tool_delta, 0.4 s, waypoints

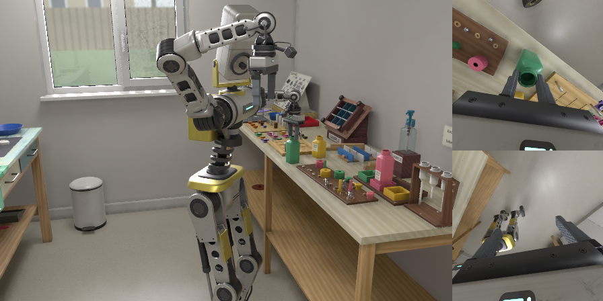R 108 204 1220, 0 100 0, -42 0 -91, 110. L 334 547 2082, 0 100 0, -55 0 84, 35. Base. Camera 1534, 0 28 96, 100 1 0

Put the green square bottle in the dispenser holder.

R500500500 L500500464500500500496 B500500500
